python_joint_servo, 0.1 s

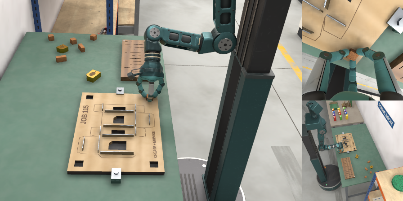R joints 2 -17 116 40 -97 94, 279 61 30, 1 -1 -100, -1 -100 1, 25, tips 0 -19 152, 18 10 152, -20 11 152. Torso joints 839. Base. Camera 375 1215 853, -7 -80 -59, -100 4 6
arm.servo_j([0.034, -0.301, 2.021, 0.693, -1.696, 1.639])
arm.gripper.move(0.025)
arm.move_thumb(0.000, -0.019, 0.152)
arm.move_index(0.018, 0.010, 0.152)
arm.move_middle(-0.020, 0.011, 0.152)
torso.move(0.839)
base.move(0.000, 0.000, 0.000)

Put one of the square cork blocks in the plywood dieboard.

arm.servo_j([0.034, -0.301, 2.025, 0.693, -1.699, 1.641])
arm.gripper.move(0.024)
arm.move_thumb(0.000, -0.020, 0.152)
arm.move_index(0.019, 0.010, 0.152)
arm.move_middle(-0.021, 0.011, 0.152)
